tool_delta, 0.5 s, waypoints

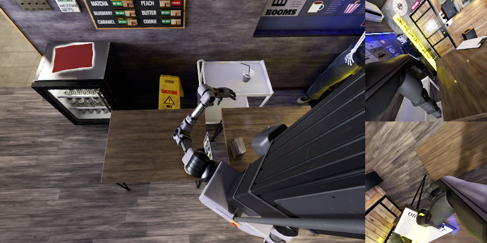R 912 1426 171, 90 17 40, -15 99 -7, 50, tips 15 14 124, 23 79 126, 5 79 126, -14 80 122, -35 80 110. L 323 1116 720, 36 93 8, -91 37 -19, 96, tips 15 13 123, 26 -105 125, 5 -106 126, -16 -107 122, -40 -102 103. Base. Camera 2200, 1 90 45, 100 -2 0

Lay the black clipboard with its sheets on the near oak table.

R499520565500500500500t500500500i500499500m500499500r500500500l500500500 L500500500t499501500i500500500m500500500r500500500l500500500
